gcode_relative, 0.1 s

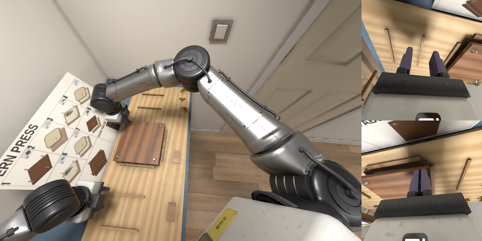R 599 -12 92, 0 0 -100, 71 -71 0, 3. L 363 193 113, 0 0 -100, 71 -71 0, 40. Base. Camera 210 -42 605, 36 -31 -88, -65 -76 0

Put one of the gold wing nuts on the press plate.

T1 G91 G1 X0.0 Y0.0 Z0.0 A0.0 B0.0 C0.0 S42.7
